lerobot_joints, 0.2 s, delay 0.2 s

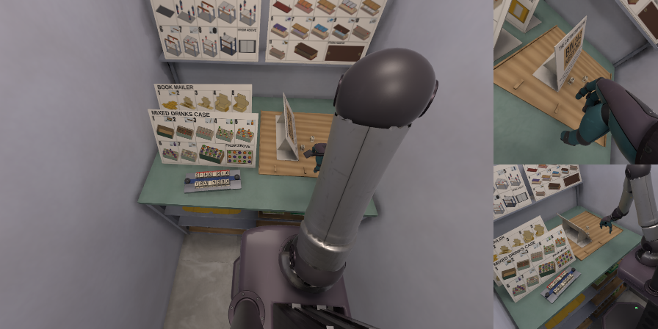R joints 0 26 -28 128 106 25 -121, 454 -117 193, 0 0 -100, 100 -1 0, 46, tips 15 5 124, 15 88 125, 6 44 74, -10 40 66, -22 40 60. Torso joints 820. Base. Head 3 57. Camera 11 157 842, 54 3 -84, 5 -100 0
{"j1.pos": 0.4, "j2.pos": 26.0, "j3.pos": -27.8, "j4.pos": 127.6, "j5.pos": 106.2, "j6.pos": 25.5, "j7.pos": -121.3, "grip.pos": 48, "thumb_x.pos": 14.8, "thumb_y.pos": 4.6, "thumb_z.pos": 124.3, "index_x.pos": 15.1, "index_y.pos": 88.3, "index_z.pos": 125.2, "middle_x.pos": 6.1, "middle_y.pos": 43.6, "middle_z.pos": 74.2, "ring_x.pos": -9.7, "ring_y.pos": 40.0, "ring_z.pos": 66.2, "little_x.pos": -21.6, "little_y.pos": 39.5, "little_z.pos": 59.6, "t1.pos": 820.4, "forward.pos": 0.0, "left.pos": 0.0, "turn_left.pos": 0.0, "pan.pos": 2.8, "tilt.pos": 57.3}

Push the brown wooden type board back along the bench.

{"done": true}
